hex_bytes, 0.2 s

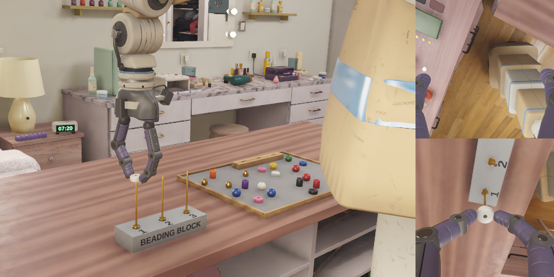R -114 276 823, 0 100 0, 78 0 -63, 18, tips 0 -17 146, 0 18 147. L -259 103 442, 0 100 0, 35 0 94, 126, tips 0 75 146, 0 -74 147. Base. Camera 410, 1 25 97, 100 -4 0

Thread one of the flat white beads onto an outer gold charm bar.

7FC7F5838800800800F8C800800800800800800800800800800800800000800800800800800800800800800
